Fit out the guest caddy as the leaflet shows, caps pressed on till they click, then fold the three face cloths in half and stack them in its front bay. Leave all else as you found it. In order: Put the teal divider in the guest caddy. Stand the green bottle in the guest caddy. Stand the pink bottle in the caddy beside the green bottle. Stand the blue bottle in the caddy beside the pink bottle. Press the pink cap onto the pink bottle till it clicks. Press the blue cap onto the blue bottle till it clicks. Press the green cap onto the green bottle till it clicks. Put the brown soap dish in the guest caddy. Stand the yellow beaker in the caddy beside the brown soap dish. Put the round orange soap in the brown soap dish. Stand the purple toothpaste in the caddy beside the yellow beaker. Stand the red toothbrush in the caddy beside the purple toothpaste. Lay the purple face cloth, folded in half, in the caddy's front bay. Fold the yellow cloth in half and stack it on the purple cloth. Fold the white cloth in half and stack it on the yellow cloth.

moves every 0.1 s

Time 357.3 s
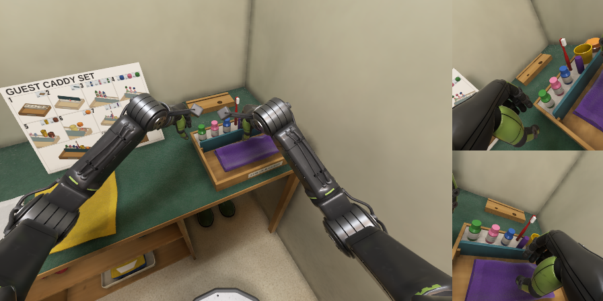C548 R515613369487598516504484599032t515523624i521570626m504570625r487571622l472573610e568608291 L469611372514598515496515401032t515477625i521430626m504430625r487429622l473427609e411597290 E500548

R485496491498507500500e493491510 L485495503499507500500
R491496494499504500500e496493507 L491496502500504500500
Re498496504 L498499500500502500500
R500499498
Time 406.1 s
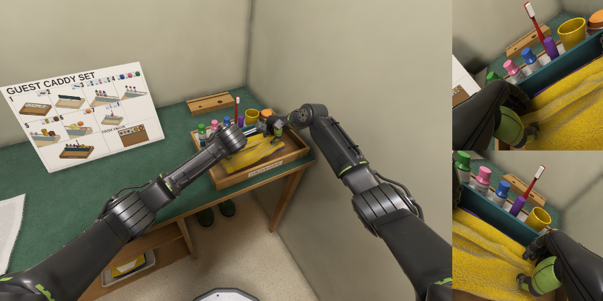C548 R544641389488599501457494590030t515526624i521568625m504575625r487567621l472569609e581597296 L502639371507599509542505409035t515478624i521428625m504426625r488433622l472431609e449604295 E500548

R499495498501501501500l500499500 L499495498501500500500
R500492497502501502500 L500492497503501500500
R500488496503501502500 L500489497504501501500
R499485496504501503500 L500486497505501501500t500505500i500494500m500496500r500491500l500489500
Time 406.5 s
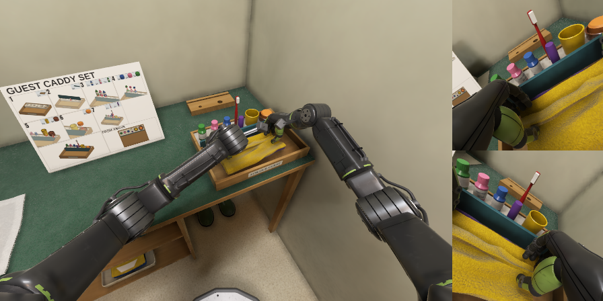C548 R544638389486599503459491591031t515526624i521569625m504575625r487566621l472568609e583598294 L502637371507599513541509409036t515478624i521428625m504426625r488433622l472431609e448604295 E500548

R499486497505501503500 L500486497505501501500
R499489499505500503500t500490500i500509501m500503500r500510500l500512500 L500489498505500502500r500491500
R499491500505500503500 L499492499505500502500t500502500
R499494499505500503500i500507500r500510500 L500494499505501502500
